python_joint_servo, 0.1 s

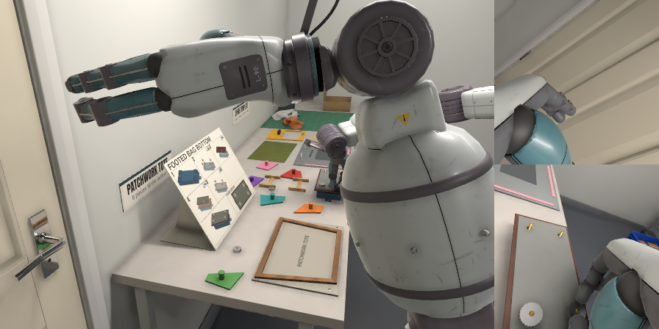R joints 81 65 -74 93 57 -108 149, 621 -569 49, 2 0 -100, -52 -85 -1, 7, tips 24 38 133, 27 76 135, 9 54 85. L joints 69 24 2 114 11 -81 107, 838 367 588, 89 -45 -9, -43 -88 19, 119, tips 21 14 152, 30 -130 154, 6 -130 154. Torso joints 484. Base. Camera 608 736 636, 26 -89 -36, -96 -28 -1
right.servo_j([1.410, 1.134, -1.296, 1.628, 0.992, -1.892, 2.595])
right.gripper.move(0.007)
right.move_thumb(0.024, 0.038, 0.133)
right.move_index(0.027, 0.076, 0.135)
right.move_middle(0.009, 0.054, 0.085)
left.servo_j([1.198, 0.410, 0.038, 1.984, 0.197, -1.420, 1.866])
left.gripper.move(0.119)
left.move_thumb(0.021, 0.014, 0.152)
left.move_index(0.030, -0.130, 0.154)
left.move_middle(0.006, -0.130, 0.154)
torso.move(0.484)
base.move(0.000, 0.000, 0.000)

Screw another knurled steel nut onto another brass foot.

right.servo_j([1.415, 1.074, -1.271, 1.506, 1.109, -1.986, 2.789])
right.gripper.move(0.003)
right.move_thumb(0.025, 0.041, 0.132)
right.move_index(0.027, 0.074, 0.134)
left.servo_j([1.197, 0.410, 0.038, 1.985, 0.198, -1.419, 1.866])
left.move_thumb(0.021, 0.013, 0.152)
